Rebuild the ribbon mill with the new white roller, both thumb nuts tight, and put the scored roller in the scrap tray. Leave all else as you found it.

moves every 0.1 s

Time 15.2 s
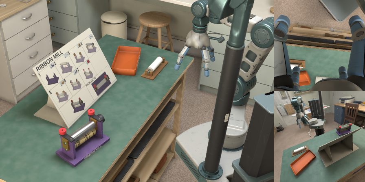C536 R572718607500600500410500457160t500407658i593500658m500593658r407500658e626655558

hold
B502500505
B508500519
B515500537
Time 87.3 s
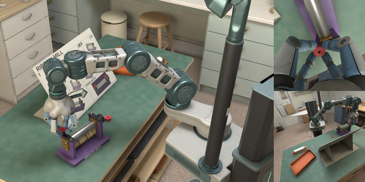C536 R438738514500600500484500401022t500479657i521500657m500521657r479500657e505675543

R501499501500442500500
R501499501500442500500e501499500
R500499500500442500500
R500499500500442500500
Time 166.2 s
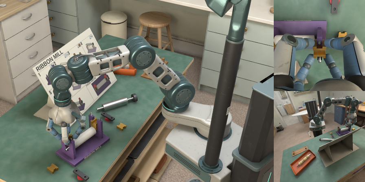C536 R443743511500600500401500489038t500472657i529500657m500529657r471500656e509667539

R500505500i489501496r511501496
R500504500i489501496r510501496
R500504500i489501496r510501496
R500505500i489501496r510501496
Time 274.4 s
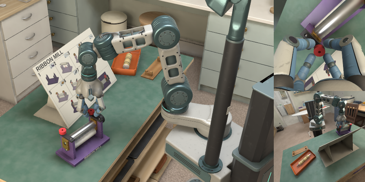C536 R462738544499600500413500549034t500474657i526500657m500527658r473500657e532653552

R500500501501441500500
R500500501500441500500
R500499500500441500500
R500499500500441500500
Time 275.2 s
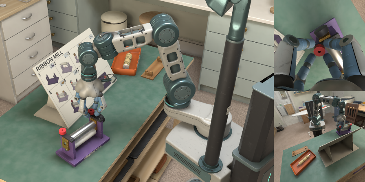C536 R462738544500600500466500406034t500474657i526500657m500527658r473500657e531654557

R501500500500441500500
R500499500500441500500
R500499500500441500500
R500500500500441500500
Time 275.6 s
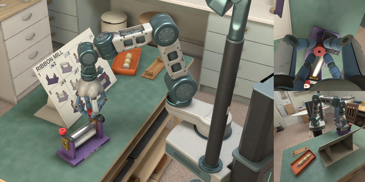C536 R462738544500600500551500414034t500474657i526500657m500527658r473500657e530655559

R501500500500442500500
R501500500500442501500
R500500500500445501500
R500500500500465500500
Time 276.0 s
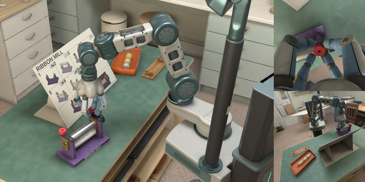C536 R462738544499600500598500481034t500474657i526500657m500527658r473500657e531656561

R500500500500487500500
hold
hold
R500500501500501500500t500504500i496500500m500495500r505500500
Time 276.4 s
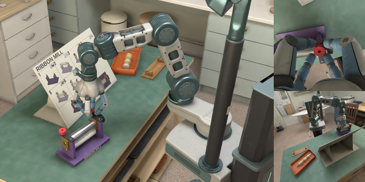C536 R462738544500600500600500492034t500474657i526500657m500527658r473500657e531656561

R500500500500502500500r509500500
Rt500504500i496500500m500495500r504500500
R500500500500504500500t500504500i496500500m500495500r504500500
R500500501500514500500t500504500i501500500m500495500r499500500
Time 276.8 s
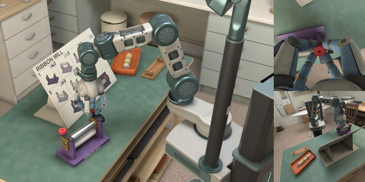C536 R462738544500600500599500486025t500478658i523500658m500522658r478500658e530656561

R500500500500526500500t500503498i494500497m500494497r507500497
R500500500500541500500t500507496i487500494m500487493r514500494
R500500500500553500500t500511494i482500491m500482490r519500491
R500499500500558500500
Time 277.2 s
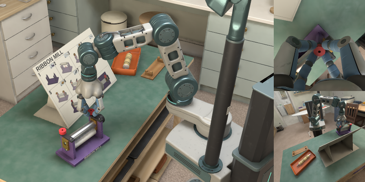C536 R462738544499600500571500429022t500479656i521500657m500520657r480500657e531655560

R500499501500559500500
R500499500500559500500i484500492
R501499500500559500500
R501499500499559500500
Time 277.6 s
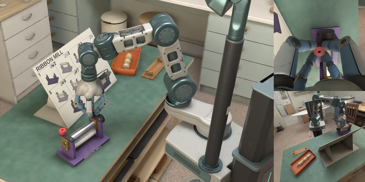C536 R462738544499600500492500400022t500479656i521500656m500520657r480500657e531654558

R501499500499559500500
R501499500500559500500
R501499500500559499500
R501499500499559499500
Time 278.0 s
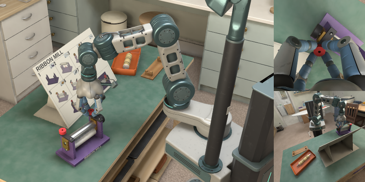C536 R462739544500600500418500442022t500479656i521500656m500520657r480500657e531654556

R501499500499558500500
R501499500500558500500
R501499500500559500500
R501499500500559500500
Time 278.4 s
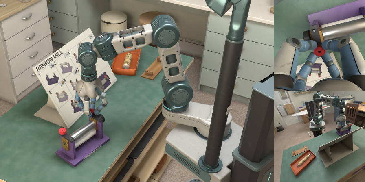C536 R462739544499600500403499525022t500479656i521500656m500520657r480500657e531653553

R500499500500559500500
R500499499499559500500
R500499499499559500500
R500499500500559500500
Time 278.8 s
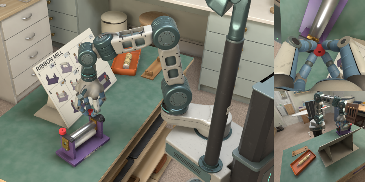C536 R462739544500600500456500590022t500479656i521500656m500520657r480500657e531653550

R500499500500559500500
R500499500500559501500
R500499500500559501500
R500499500500559500500
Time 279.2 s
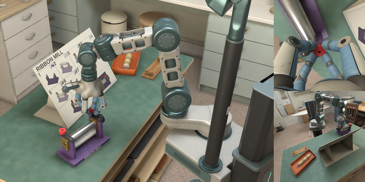C536 R462739544500600500541500591022t500479656i521500656m500520657r480500657e532653546

R500499500500559500500
R500499500500559500500
R500499500500555500500
R500499500500535500500
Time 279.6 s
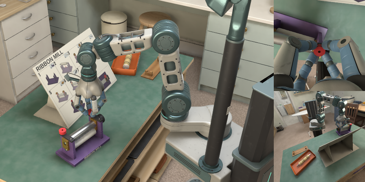C536 R462739544500600500594500534022t500479656i521500656m500520657r480500657e531653541

hold
hold
hold
Rt500505498i492500497m500491496r509500496
R500499500500497500500t500499500i499500500m500499500r499500500
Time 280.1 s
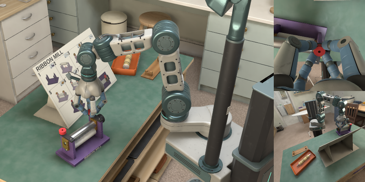C536 R462739544500600500596500530022t500479656i521500657m500520657r480500657e532653541

R500499500500486500500t500498500i502500500m500502500r498500500
R500499500500472500500t500496500i504500500m500504500r496500500
R500500500500458500500
R500500501500448500500t500498500i502500500m500503500r497500500
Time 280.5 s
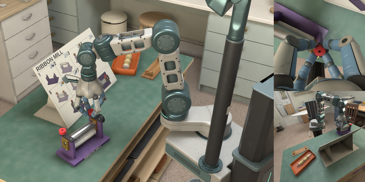C536 R462738544500600500578500563029t500475657i525500657m500524657r477500657e532653543

R500500501500444500500t500499500i501500500m500503500r497500500
R500500500500443500500t500499501i501500500
R501500500500443500500
R501500500500443500500t500499500i501500500
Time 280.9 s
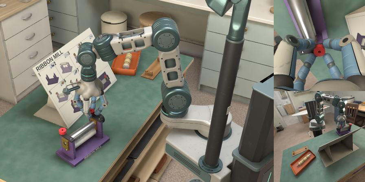C536 R462738544500600500506500600033t500474657i526500657m500526657r474500657e531653547

R500500500500442500500t500499500
R500500500500442500500
R500500500500443500500
R500500501500443500500
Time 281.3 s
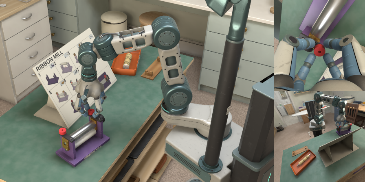C536 R462738544499600500429499570034t500473657i526500657m500527657r474500657e532653550

R500500500500443500500
R500500500500443500500
R500500500500443500500
R500500500500443500500
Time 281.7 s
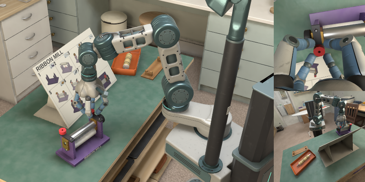C536 R462738544499600500400499493034t500473657i526500657m500527657r474500657e531653554

R500500500500442500500
R500500500501442500500r499500500
R500500500501443500500
R500499500500443500500
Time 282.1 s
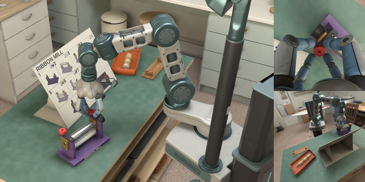C536 R462739544499600500439500420034t500473657i526500657m500527657r473500657e531654556

R500499500500443500500
R501500501500443500500
R500500500500443500500
R500500500500443500500
